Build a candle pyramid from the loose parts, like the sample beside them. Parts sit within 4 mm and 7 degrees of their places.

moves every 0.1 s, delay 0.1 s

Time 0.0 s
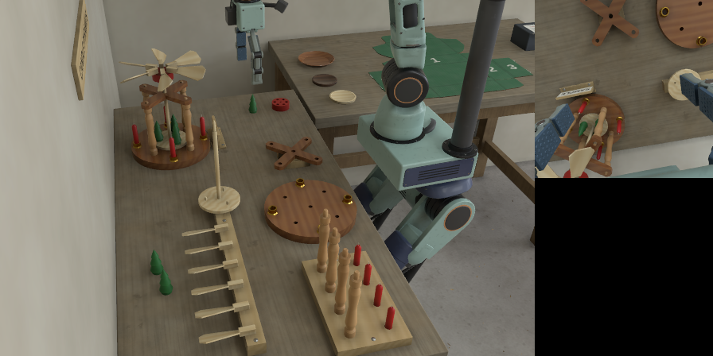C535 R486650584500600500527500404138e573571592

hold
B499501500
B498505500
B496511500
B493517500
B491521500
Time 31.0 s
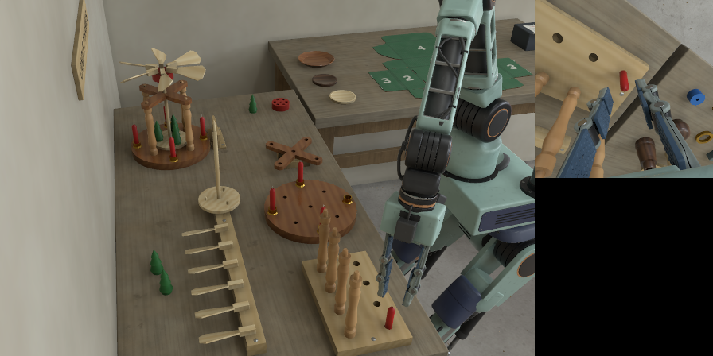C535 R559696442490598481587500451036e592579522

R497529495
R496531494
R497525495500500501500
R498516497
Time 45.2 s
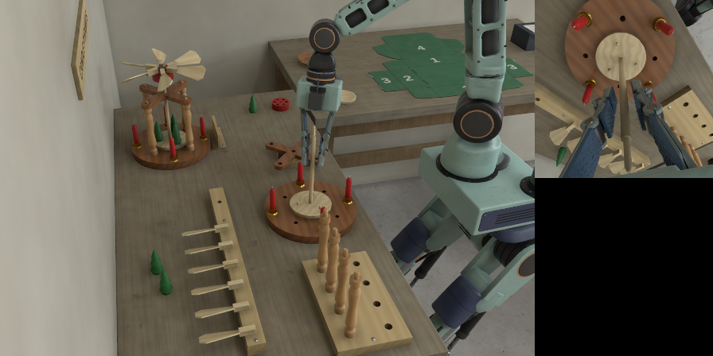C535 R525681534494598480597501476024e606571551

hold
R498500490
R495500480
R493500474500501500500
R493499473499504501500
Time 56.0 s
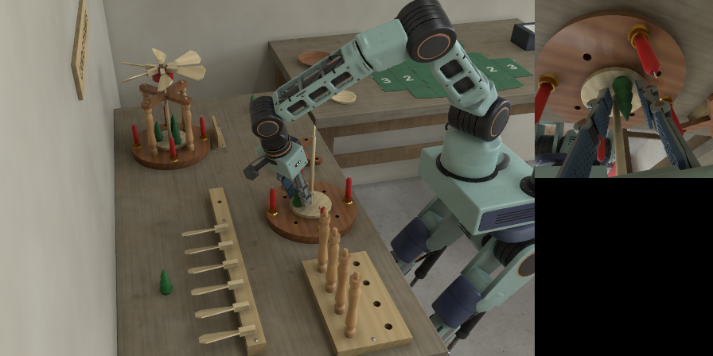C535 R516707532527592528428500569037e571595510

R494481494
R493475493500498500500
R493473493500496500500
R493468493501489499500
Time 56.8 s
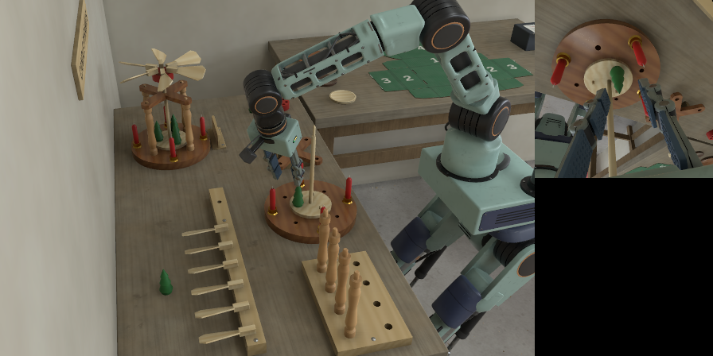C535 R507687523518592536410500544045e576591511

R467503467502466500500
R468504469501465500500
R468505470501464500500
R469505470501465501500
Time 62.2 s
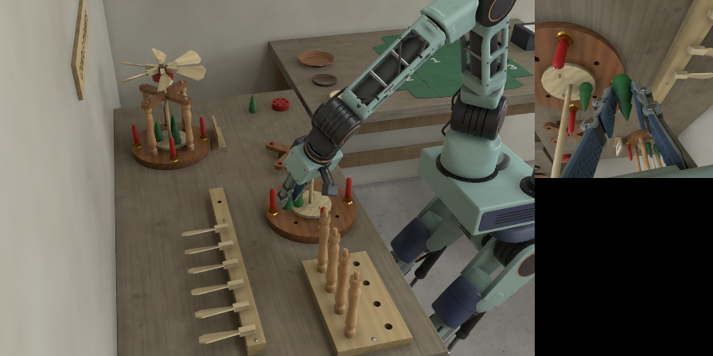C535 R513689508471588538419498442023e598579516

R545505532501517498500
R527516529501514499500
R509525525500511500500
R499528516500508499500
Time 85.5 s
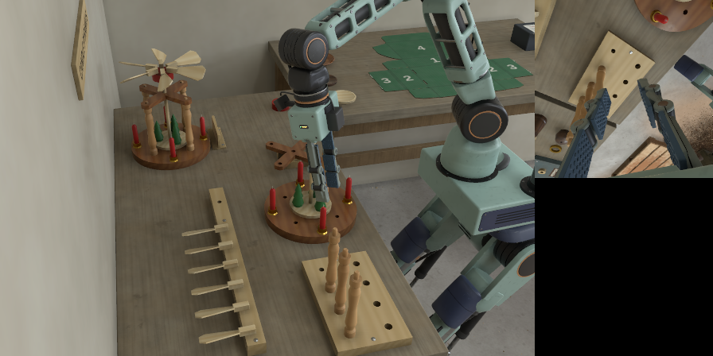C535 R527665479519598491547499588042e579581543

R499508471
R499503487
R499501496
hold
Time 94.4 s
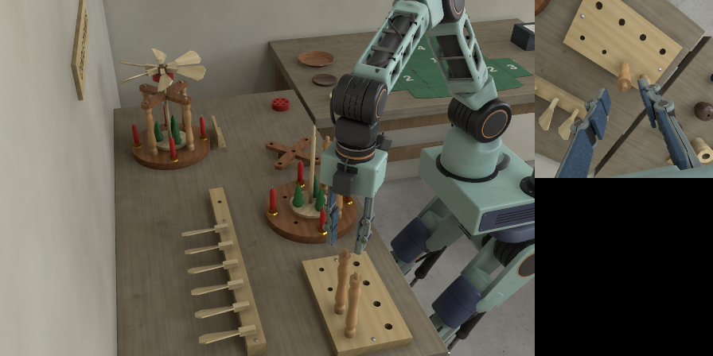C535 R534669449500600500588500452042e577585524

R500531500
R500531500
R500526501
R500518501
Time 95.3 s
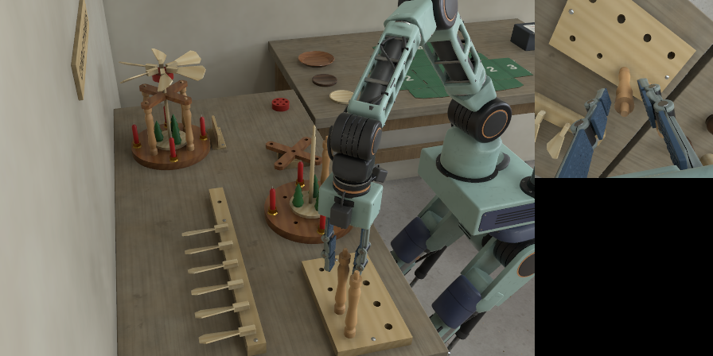C535 R534686449500600500588500452042e574588522

R500500500500500500460
hold
hold
hold
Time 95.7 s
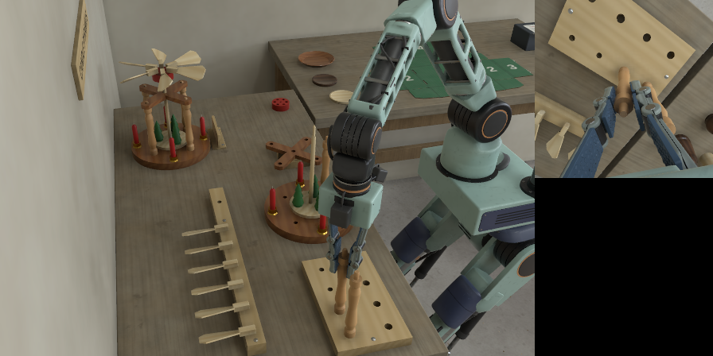C535 R534686449500600500588500453021e574588522

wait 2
R500489500
R499479501
R496473507
R491473516
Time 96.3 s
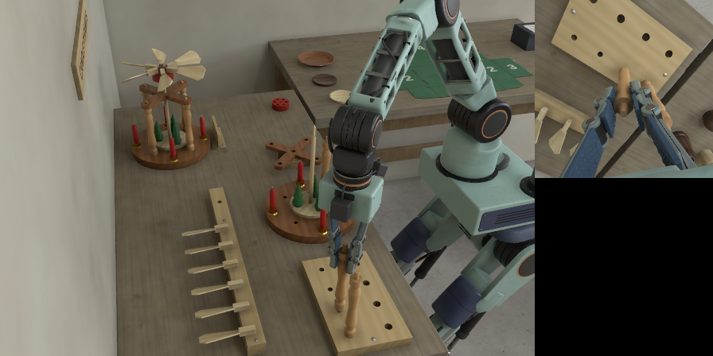C535 R534681449500600500588500452021e575587523

R481477530
R473483543
R469488551
R469490552
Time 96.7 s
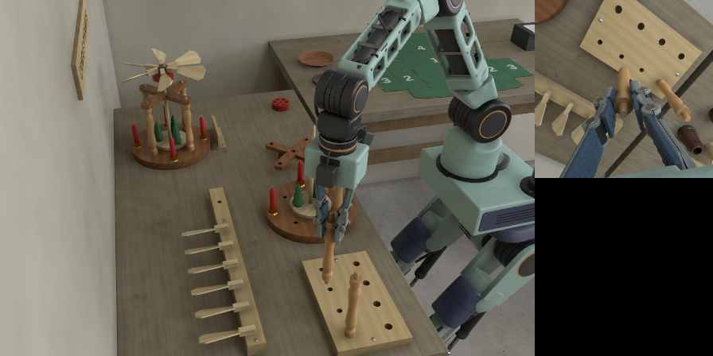C535 R526671461500600500588500452021e578583530

R470491553
R473491555
R478491558
R483490559e508494523
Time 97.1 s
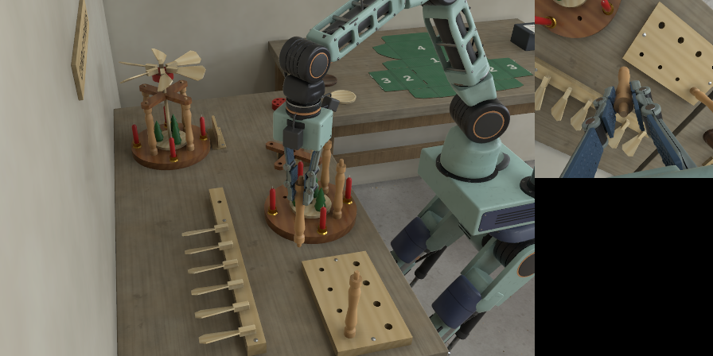C535 R513667484500600499588500453021e580580540

R489490559
R494490560
R499491560
R501494561
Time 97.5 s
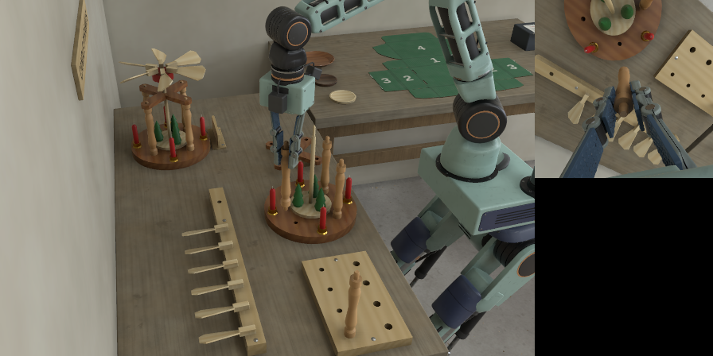C535 R508663510500600499588500453021e585577549

R502502559
R502513553
R501528540
R500539527
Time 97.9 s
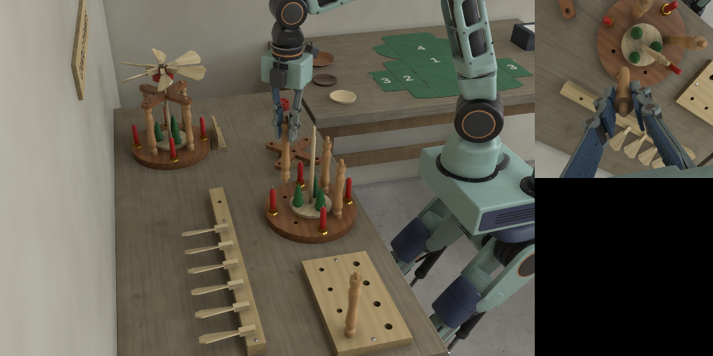C535 R508664536500600499588500453021e592575554

R500538514
R501528505
R501515501
hold
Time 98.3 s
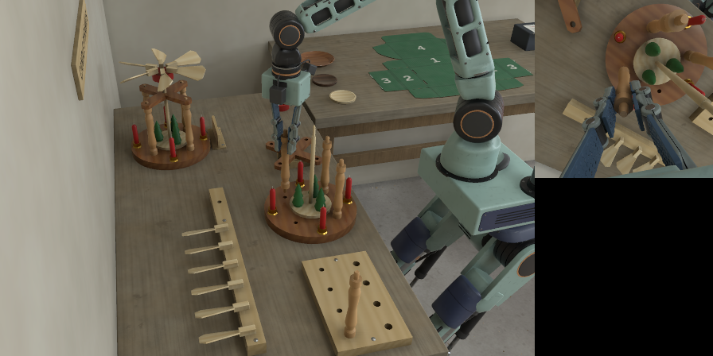C535 R508679544500600500588500453021e589576557

hold
hold
R500501499
R499502499
R499504499
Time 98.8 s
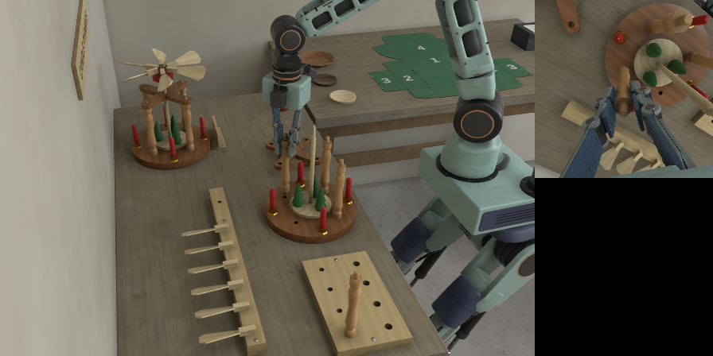C535 R508680543500600500588500452021e589576557

R499505499
R500506500
R500505500
R500505500
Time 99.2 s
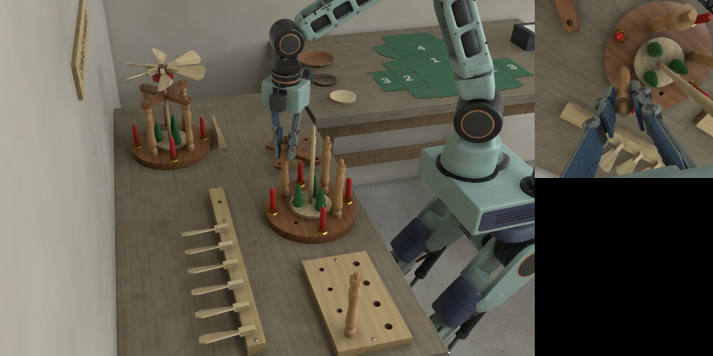C535 R508682543500600500588500453021e587577557

R500505500
R500506500
R500506500
R500504500500500500515
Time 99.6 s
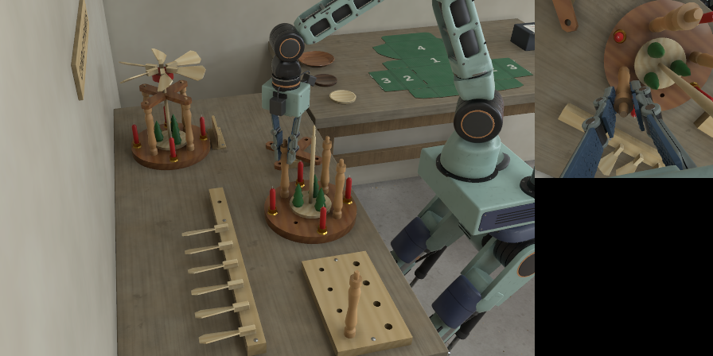C535 R508685543500600500588500453021e586577557

hold
hold
hold
hold
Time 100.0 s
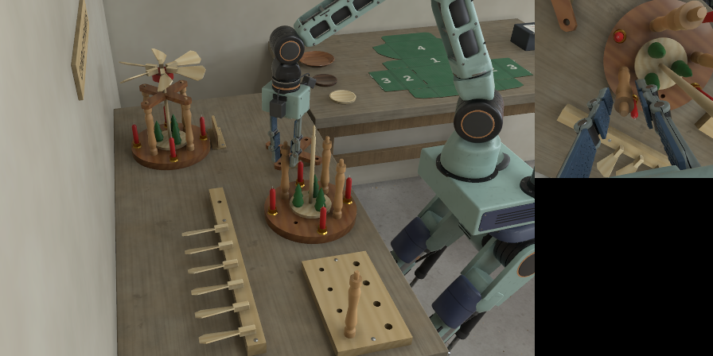C535 R508686543500600500588500453036e586577557

hold
hold
hold
hold
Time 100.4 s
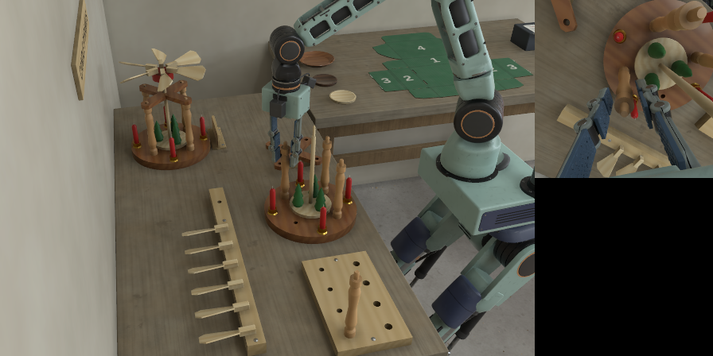C535 R508686543500600500588500453036e586577557

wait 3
R500490500
R500479500
R500472500
R500472498
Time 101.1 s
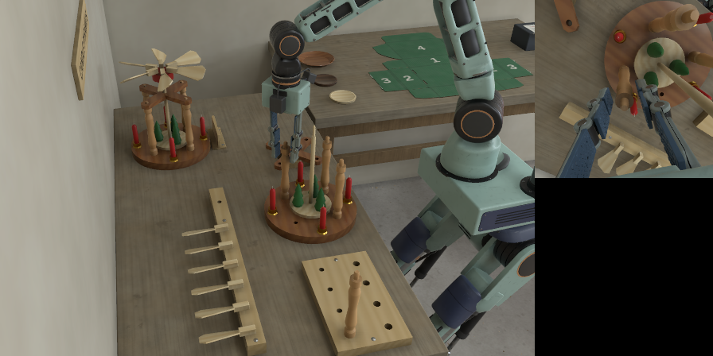C535 R508681543500600500588500452036e588577557

R500473490500502499500
R500475478500504500506
R500483461500506500500
R500490446500509500500
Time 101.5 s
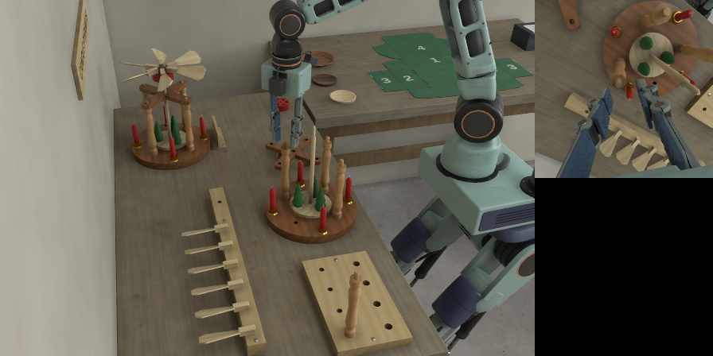C535 R508670539500600500587500450037e591575554

R499496439500511499500
R500498438500511499500
R501498439500512500500
R502498437499513501500e483508484
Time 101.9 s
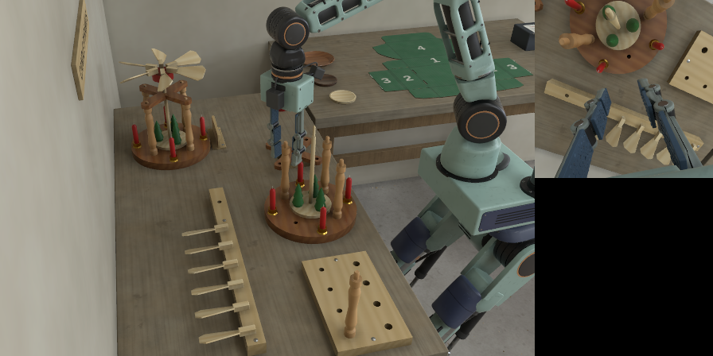C535 R508667514501600501578500438042e586577548

R506498438499514501500
R510498439499514500500
R516497440500514500500
R520498442500514500500
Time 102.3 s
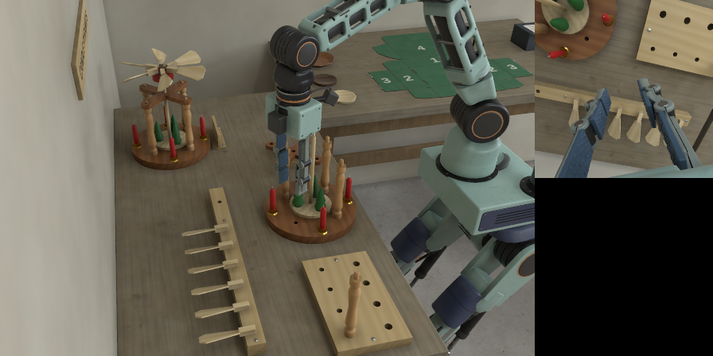C535 R511666487500600500564500423042e579581539

R525498443499513500500
R527497446499513500500
R529497447499513500500
R530498446499512500500
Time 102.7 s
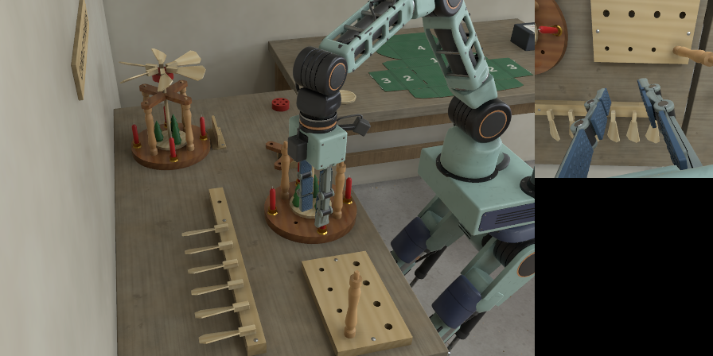C535 R521664462500600501547500412042e578584528

R530501447499510500500
R527504453499508500500
R519510466500506500500
R511515480500504500500
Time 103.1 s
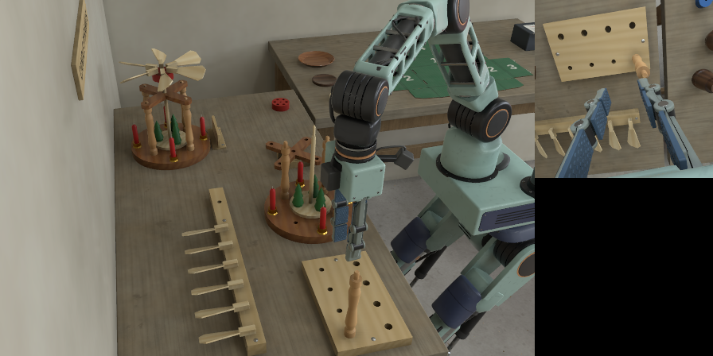C535 R535665437500600500531500405042e578589513

R504511492499502500500
hold
hold
hold
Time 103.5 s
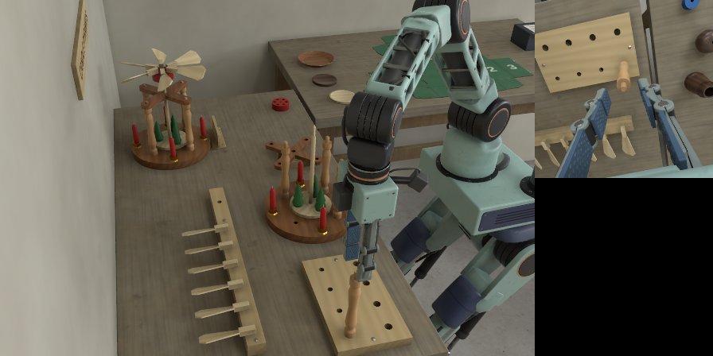C535 R537669434500600500529500404042e578590511

R500511500
R500523501
R500531501e493504500
R500531500e493505500
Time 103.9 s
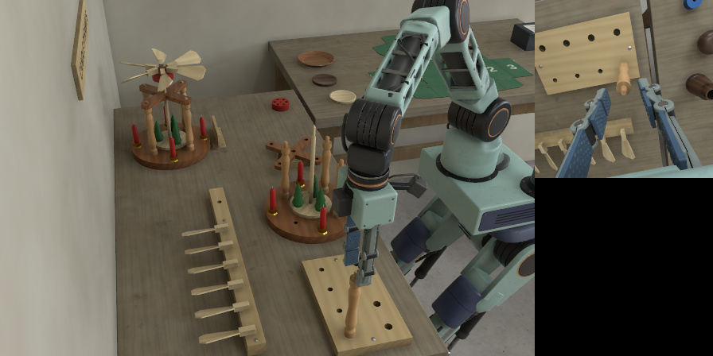C535 R537674434500600500529500404042e577590511

R500526500e495505498
R500518500e497503498
R500509500e498501500
hold
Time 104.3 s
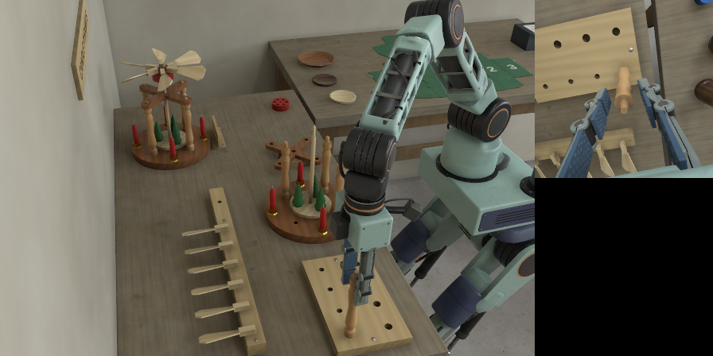C535 R537685434500600500529500404042e575592511

hold
R500500500500500500460
R500500500500500500460
R500500500500500500460
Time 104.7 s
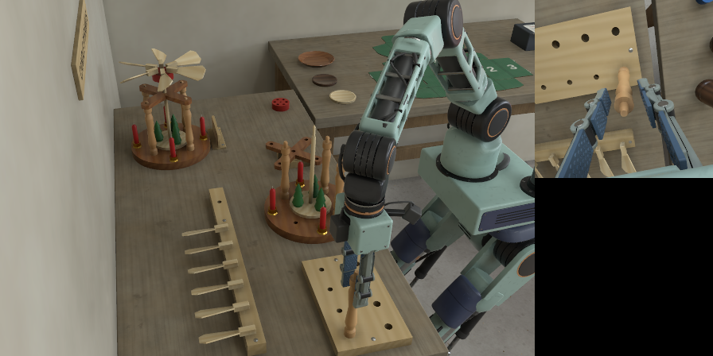C535 R537685434500600500529500404039e574592511

R500500500500500500465
hold
hold
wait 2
R500489500
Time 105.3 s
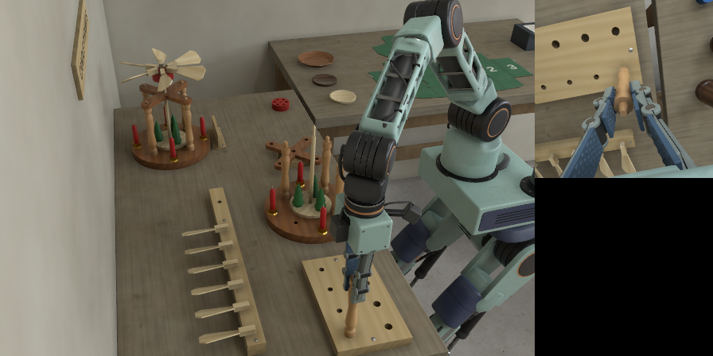C535 R537686434500600500529500404021e574592511

R500479501
R499473508
R495475517
R490482534
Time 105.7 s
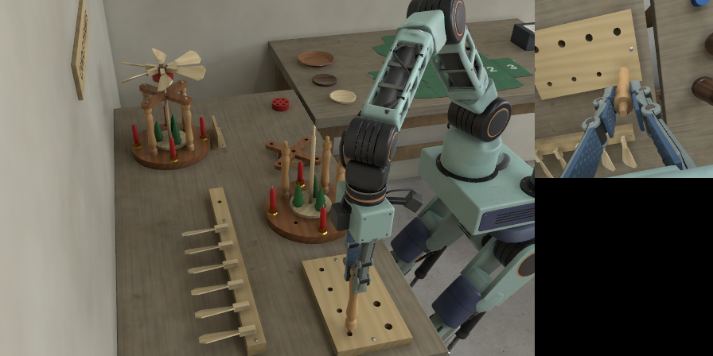C535 R537678435500600500529500404021e576590512

R486491550
R484497559
R484499561
R484500561
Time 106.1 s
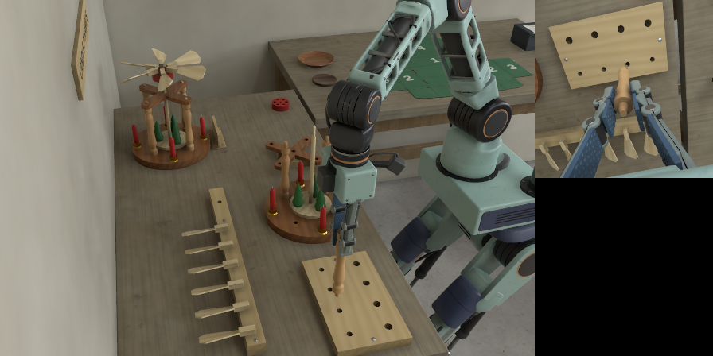C535 R532673455500600499529499404021e581583525

R483500561
R483500560
R484500560
R484500560
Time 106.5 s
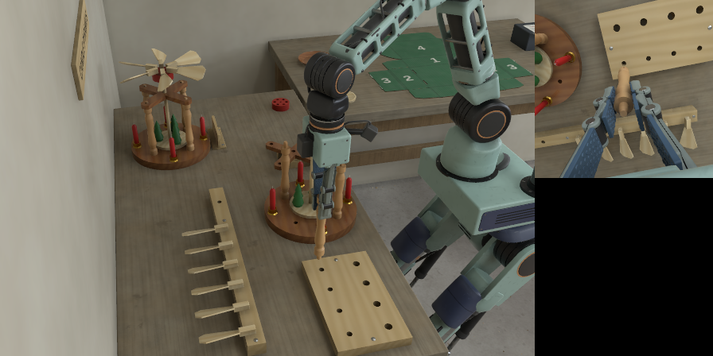C535 R523673485500600499529499404021e589576539

R484501561
R484504559
R486508551
R490514535
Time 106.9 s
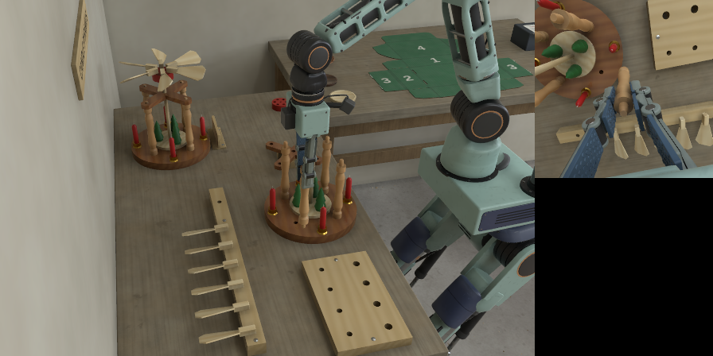C535 R517674508500600499529499404021e591575544

R495517518
R498512506
hold
hold
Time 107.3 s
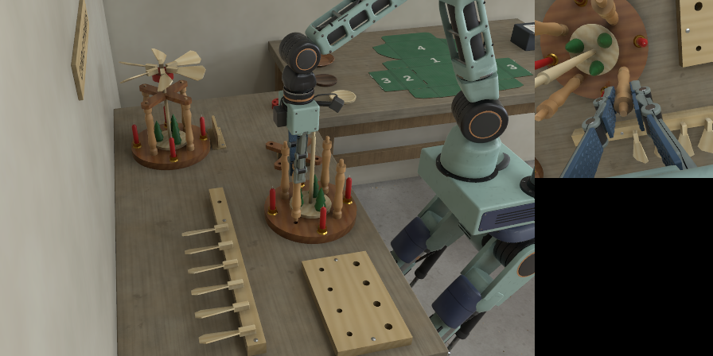C535 R514680518500600500529500404021e590575546

hold
R500502500
R500503501
R500505501
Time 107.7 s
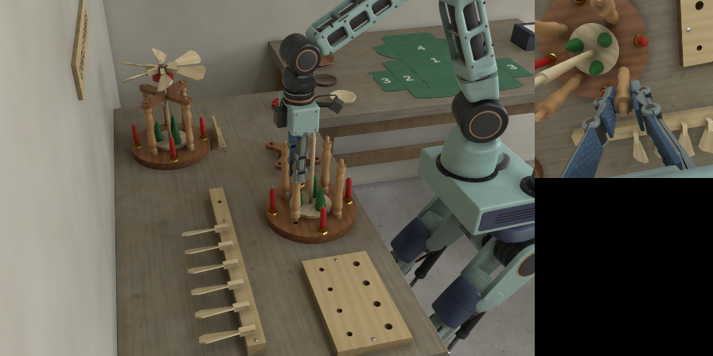C535 R514681518500600500529500404021e590575546

R500505501
R500506500
R500506500
R500505500e498501504
